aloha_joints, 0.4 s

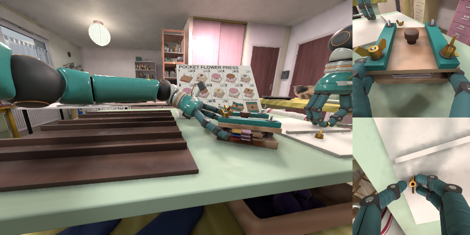R joints 108 81 -82 72 100 -83 -72, 592 -435 827, 0 -1 -100, 5 100 -1, 15, tips 0 -16 145, 12 15 146, -12 15 146. L joints 93 37 -59 70 -49 63 -170, 527 -104 824, -31 -85 -43, -93 37 -6, 117, tips 0 68 146, 12 -66 146, -12 -65 148. Torso joints 351. Base. Camera 184 9 924, 97 9 -23, 9 -100 0
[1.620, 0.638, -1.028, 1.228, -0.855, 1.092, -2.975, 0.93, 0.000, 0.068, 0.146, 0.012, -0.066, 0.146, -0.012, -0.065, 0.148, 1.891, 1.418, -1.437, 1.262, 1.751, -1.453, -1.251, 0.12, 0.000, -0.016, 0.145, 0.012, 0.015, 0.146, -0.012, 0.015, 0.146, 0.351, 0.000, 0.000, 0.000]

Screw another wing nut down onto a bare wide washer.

[1.614, 0.639, -1.027, 1.232, -0.863, 1.083, -2.989, 0.81, 0.000, 0.035, 0.149, 0.012, -0.054, 0.149, -0.012, -0.031, 0.150, 1.882, 1.416, -1.437, 1.263, 1.750, -1.443, -1.251, 0.08, 0.000, -0.012, 0.145, 0.012, 0.011, 0.146, -0.012, 0.011, 0.146, 0.351, 0.000, 0.000, 0.000]
